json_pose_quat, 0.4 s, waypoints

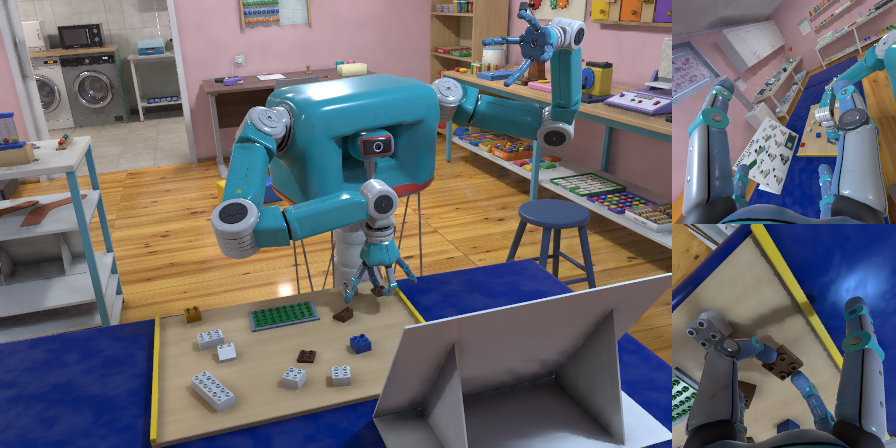R 386 -175 46, -1 1 -100, 99 -10 -1, 26, tips 0 -20 112, 82 0 119, 0 20 112, -81 0 119. L 391 187 518, 19 -98 -7, -96 -20 21, 126, tips 0 73 123, 73 0 123, 0 -73 123, -73 0 123. Base. Camera 1319 -800 658, -81 45 -37, 51 86 -6
{"right": {"position": [0.386, -0.175, 0.046], "rotation": [0.006, -0.742, -0.670, 0.000], "gripper": 0.026, "thumb": [0.000, -0.020, 0.112], "index": [0.082, 0.000, 0.119], "middle": [0.000, 0.020, 0.112], "ring": [-0.081, 0.000, 0.119]}, "left": {"position": [0.391, 0.187, 0.518], "rotation": [0.485, 0.611, -0.403, 0.479], "gripper": 0.126, "thumb": [0.000, 0.073, 0.123], "index": [0.073, 0.000, 0.123], "middle": [0.000, -0.073, 0.123], "ring": [-0.073, 0.000, 0.123]}, "base": [0.000, 0.000, 0.000]}

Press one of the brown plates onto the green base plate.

{"right": {"position": [0.365, -0.226, 0.058], "rotation": [0.008, -0.894, -0.449, 0.004], "gripper": 0.011, "thumb": [0.000, -0.009, 0.105], "index": [0.077, 0.000, 0.121], "middle": [0.000, 0.004, 0.102], "ring": [-0.079, 0.000, 0.121]}, "left": {"position": [0.390, 0.187, 0.518]}}
